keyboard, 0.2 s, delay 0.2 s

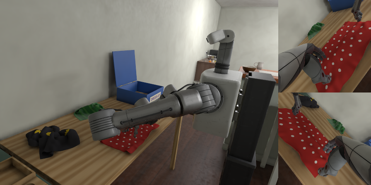R 144 574 1225, 3 100 -2, -97 4 23, 65, tips 12 10 134, 25 92 135, 6 92 135, -11 93 131. L -8 575 992, 2 100 -4, 66 -4 -75, 65, tips 12 -10 134, 25 -92 135, 7 -92 135, -11 -92 131. Base. Camera 1426, 2 31 95, 100 -7 0

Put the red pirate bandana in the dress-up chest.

R> a3 r6 s6 q5 x1 L> a7 r6 w6 e6 x1
